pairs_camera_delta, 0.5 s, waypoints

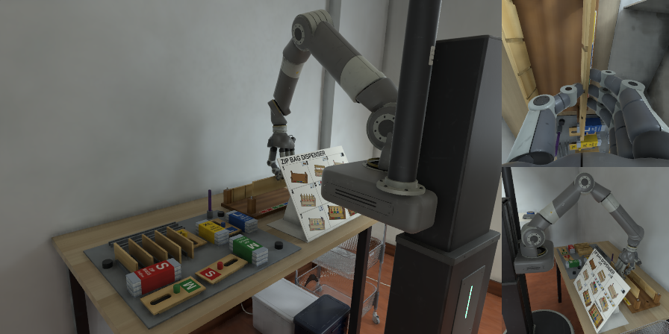R 126 29 1337, 3 99 14, 69 8 -72, 4, tips 0 -15 175, 30 12 178, 0 12 178, -30 12 178. Base. Camera 493, 2 -97 -24

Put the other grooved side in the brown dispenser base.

position x=+0 y=+7 z=+2 rotation rx=+0.1 ry=+0.0 rz=+0.0 grip=-4 thumb thumb_x=+0 thumb_y=+22 thumb_z=-10 index index_x=+0 index_y=-12 index_z=-5 middle middle_x=+0 middle_y=-11 middle_z=-4 ring ring_x=+0 ring_y=-12 ring_z=-5 | base forward=+0 left=+0 turn_left=+0.0
